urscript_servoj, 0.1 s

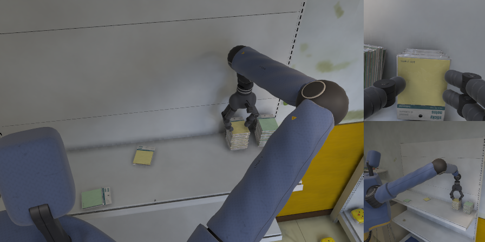R joints 119 24 -127 81 -70 30 24, 904 -201 129, 0 0 -100, -50 87 0, 53, tips 0 -38 176, 15 37 178, -15 37 178. Torso joints 879. Base. Camera -138 -337 1082, 69 27 -67, 35 -94 -1
servoj([2.0815, 0.4144, -2.2131, 1.4196, -1.2233, 0.5169, 0.4201])
rq_move(167)
set_thumb([0.000, -0.038, 0.176])
set_index([0.015, 0.037, 0.178])
set_middle([-0.015, 0.037, 0.178])
set_torso([0.879])
set_base([0.000, 0.000, 0.0000])

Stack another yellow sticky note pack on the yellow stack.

servoj([2.0961, 0.4117, -2.2170, 1.4184, -1.2285, 0.5293, 0.4173])
rq_move(149)
set_thumb([0.000, -0.043, 0.176])
set_index([0.015, 0.042, 0.178])
set_middle([-0.015, 0.042, 0.178])
